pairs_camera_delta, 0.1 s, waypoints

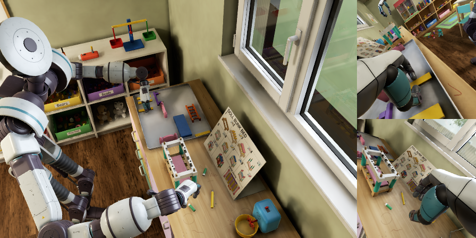R 44 354 1461, 14 60 79, 61 -68 41, 40, tips 22 28 153, 33 88 154, 9 88 154. L -219 -60 2265, 9 80 59, -24 -56 79, 7, tips 24 -38 132, 26 -76 135, 8 -55 93. Base. Camera 1564, -5 -70 -71

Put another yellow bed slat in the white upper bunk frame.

R: position x=+0 y=+0 z=+0 rotation rx=-0.1 ry=-0.3 rz=+0.2 grip=+1 thumb thumb_x=+1 thumb_y=+0 thumb_z=+0 index index_x=+0 index_y=+0 index_z=+0 middle middle_x=+0 middle_y=+0 middle_z=+0 | L: position x=+0 y=+1 z=+1 rotation rx=-0.3 ry=+0.4 rz=+0.6 grip=-7 thumb thumb_x=+0 thumb_y=-3 thumb_z=-2 index index_x=+1 index_y=+5 index_z=-2 middle middle_x=+0 middle_y=+1 middle_z=-3 | base forward=+0 left=-1 turn_left=+0.0
